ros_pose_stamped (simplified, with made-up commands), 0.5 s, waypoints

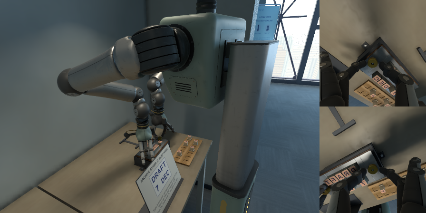R 355 -103 870, 0 -1 -100, -19 -98 1, 30, tips 0 -24 145, 23 91 139, 0 23 147, -23 93 136. L 320 61 867, 0 0 -100, 81 -59 0, 29, tips 0 24 145, 23 -100 132, 0 -22 147, -23 -98 133. Base. Camera -237 598 1423, 59 -71 -37, -77 -63 -3
right_pose: {position: {x: 0.3550, y: -0.1030, z: 0.8697}, orientation: {x: 0.995, y: -0.096, z: -0.001, w: 0.003}}
right_gripper: {position: 0.0296}
right_thumb: {thumb_x: 0.0000, thumb_y: -0.0239, thumb_z: 0.1447}
right_index: {index_x: 0.0230, index_y: 0.0911, index_z: 0.1385}
right_middle: {middle_x: 0.0000, middle_y: 0.0234, middle_z: 0.1467}
right_ring: {ring_x: -0.0230, ring_y: 0.0930, ring_z: 0.1363}
left_pose: {position: {x: 0.3196, y: 0.0612, z: 0.8674}, orientation: {x: 0.891, y: 0.455, z: -0.002, w: 0.001}}
left_gripper: {position: 0.0287}
left_thumb: {thumb_x: 0.0000, thumb_y: 0.0240, thumb_z: 0.1448}
left_index: {index_x: 0.0230, index_y: -0.0996, index_z: 0.1319}
left_middle: {middle_x: 0.0000, middle_y: -0.0224, middle_z: 0.1467}
left_ring: {ring_x: -0.0230, ring_y: -0.0982, ring_z: 0.1331}
base: {forward: 0.0000, left: 0.0000, turn_left: 0.000}

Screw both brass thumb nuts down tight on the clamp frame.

right_pose: {position: {x: 0.3541, y: -0.1023, z: 0.8674}, orientation: {x: 0.915, y: 0.403, z: -0.003, w: 0.000}}
right_gripper: {position: 0.0293}
right_thumb: {thumb_x: 0.0000, thumb_y: -0.0246, thumb_z: 0.1447}
right_index: {index_x: 0.0230, index_y: 0.1028, index_z: 0.1288}
right_middle: {middle_x: 0.0000, middle_y: 0.0231, middle_z: 0.1460}
right_ring: {ring_x: -0.0230, ring_y: 0.1023, ring_z: 0.1298}
left_pose: {position: {x: 0.3211, y: 0.0622, z: 0.8620}, orientation: {x: 0.523, y: 0.852, z: 0.001, w: 0.003}}
left_gripper: {position: 0.0292}
left_thumb: {thumb_x: 0.0000, thumb_y: 0.0240, thumb_z: 0.1447}
left_index: {index_x: 0.0230, index_y: -0.1019, index_z: 0.1300}
left_middle: {middle_x: 0.0000, middle_y: -0.0218, middle_z: 0.1469}
left_ring: {ring_x: -0.0230, ring_y: -0.1017, ring_z: 0.1301}
